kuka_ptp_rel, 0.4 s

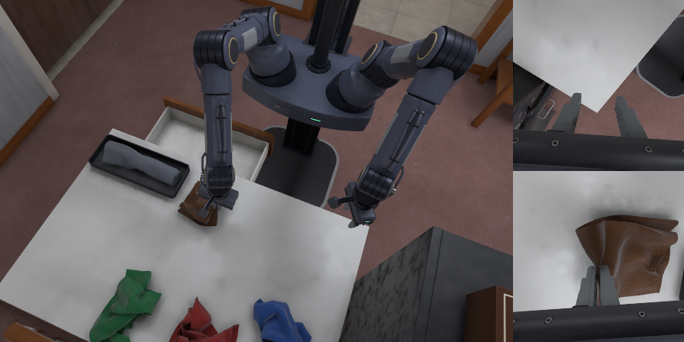R joints -9 63 -5 76 -28 47 28, 566 -133 857, 0 -7 -100, -1 -100 7, 4. L joints -3 37 -12 98 -19 45 -53, 484 256 952, 0 0 -100, -87 -50 0, 44. Torso joints 589. Base. Camera 959 98 1940, -45 -13 -88, -36 93 5

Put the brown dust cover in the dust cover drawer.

R: PTP_REL {A1 1.12, A2 -7.65, A3 0.27, A4 3.73, A5 0.50, A6 3.08, A7 -3.03}
R: GRIP(0.0)
